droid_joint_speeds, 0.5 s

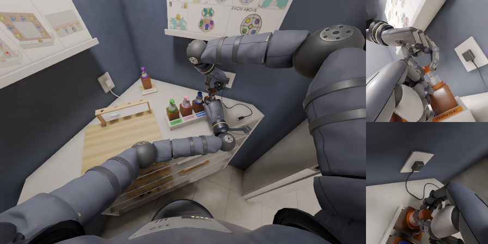R joints 108 16 -116 76 -97 98 -52, 616 -169 1015, 0 0 -100, 28 -96 0, 12, tips 15 33 124, 23 61 125, 6 60 125, -10 40 64, -21 39 57. L joints 50 -14 -87 70 -49 -92 98, 577 -166 963, 87 6 -49, -47 -16 -87, 0, tips 21 -44 80, 19 -51 126, 6 -44 74, -10 -41 66, -22 -39 60. Torso joints 689. Camera 120 -4 1394, 62 -3 -78, -4 -100 0

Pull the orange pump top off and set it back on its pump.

[0.00, 0.00, 0.00, 0.00, 0.00, 0.00, 0.00, 1.00, 0.009, 0.034, -0.030, -0.003, -0.016, -0.010, -0.001, -0.016, -0.012, 0.000, 0.000, -0.009, -0.001, 0.000, -0.006, 0.00, 0.00, 0.00, 0.00, 0.00, 0.00, 0.00, 1.00, 0.000, 0.000, 0.000, 0.004, 0.012, -0.006, 0.000, 0.000, 0.000, 0.000, 0.000, 0.000, 0.000, 0.000, 0.000, 0.000]
